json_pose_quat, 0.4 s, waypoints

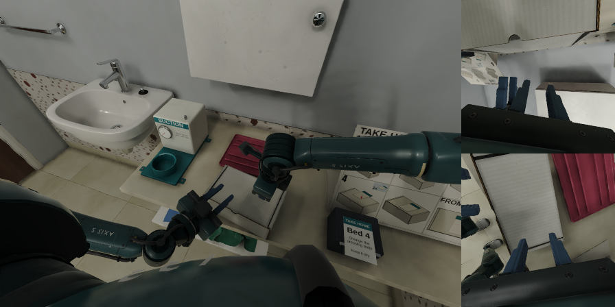R 441 36 160, 25 5 -97, 95 -19 24, 40. L 387 143 160, 92 -35 -18, 39 87 31, 30. Base. Head 19 46. Camera 106 26 633, 66 23 -72, 33 -94 0
{"right": {"position": [0.441, 0.036, 0.160], "rotation": [0.061, 0.764, 0.632, 0.116], "gripper": 0.040}, "left": {"position": [0.387, 0.143, 0.160], "rotation": [0.641, 0.259, 0.722, -0.014], "gripper": 0.030}, "base": [0.000, 0.000, 0.000], "head": [0.334, 0.800]}

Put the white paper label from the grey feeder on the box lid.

{"right": {"position": [0.477, 0.009, 0.175], "rotation": [0.045, 0.766, 0.630, 0.122], "gripper": 0.000}, "left": {"position": [0.368, 0.012, 0.163], "rotation": [0.630, 0.448, 0.633, 0.045]}}
